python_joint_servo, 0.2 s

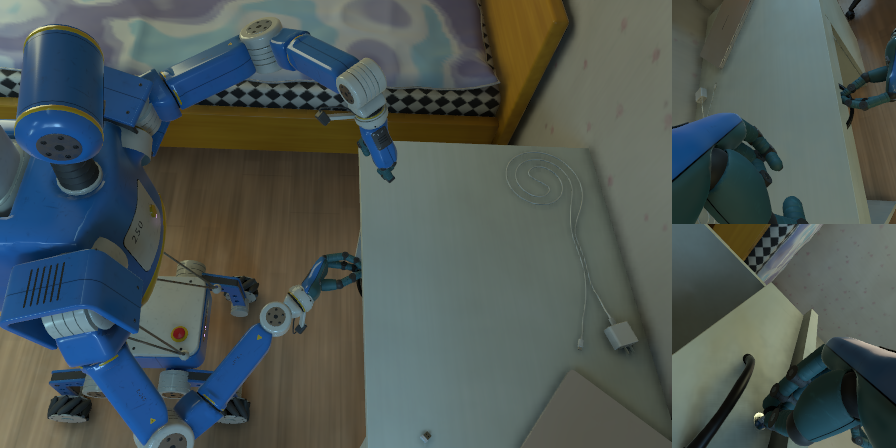R joints 18 37 -42 113 -41 -11 -9, 591 -29 90, 99 8 7, -9 99 8, 0, tips 15 39 124, 25 51 125, 6 53 125. L joints 90 52 -55 86 87 -92 -4, 609 127 295, -2 37 -93, -60 74 31, 19, tips 17 -23 106, 17 -71 107, 6 -44 74. Torso joints 340. Base. Camera 469 -597 1231, 5 52 -85, 100 -1 6
right.servo_j([0.321, 0.641, -0.735, 1.966, -0.716, -0.193, -0.158])
right.gripper.move(0.000)
right.move_thumb(0.015, 0.039, 0.124)
right.move_index(0.025, 0.051, 0.125)
right.move_middle(0.006, 0.053, 0.125)
left.servo_j([1.565, 0.907, -0.953, 1.500, 1.515, -1.608, -0.065])
left.gripper.move(0.019)
left.move_thumb(0.017, -0.023, 0.106)
left.move_index(0.017, -0.071, 0.107)
left.move_middle(0.006, -0.044, 0.074)
torso.move(0.340)
base.move(0.000, 0.000, 0.000)

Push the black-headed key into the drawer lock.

right.servo_j([0.332, 0.636, -0.734, 1.948, -0.713, -0.187, -0.155])
right.move_thumb(0.020, 0.058, 0.116)
right.move_index(0.021, 0.040, 0.121)
right.move_middle(0.005, 0.044, 0.121)
left.servo_j([1.564, 0.905, -0.953, 1.497, 1.515, -1.607, -0.067])
left.move_index(0.017, -0.071, 0.108)
